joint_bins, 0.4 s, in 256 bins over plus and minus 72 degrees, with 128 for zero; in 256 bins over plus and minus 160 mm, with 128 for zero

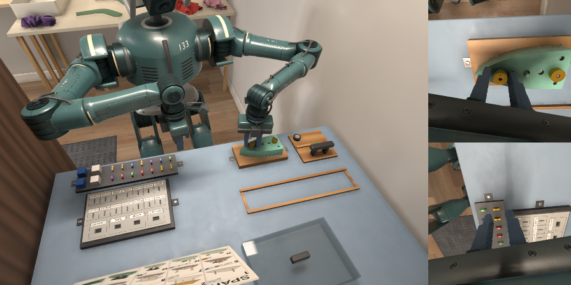R joints 97 24 -86 113 -81 94 -1, 359 -42 152, -1 -1 -100, 100 0 -1, 23. L joints 88 57 -91 122 88 -89 -138, 381 214 73, 0 0 -100, 39 92 0, 30. Torso joints 372. Base. Camera 893 -123 743, -63 24 -74, 35 94 0

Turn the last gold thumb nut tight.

128 128 128 128 128 128 128 53 127 128 129 128 128 128 213 68 128 128 128 128
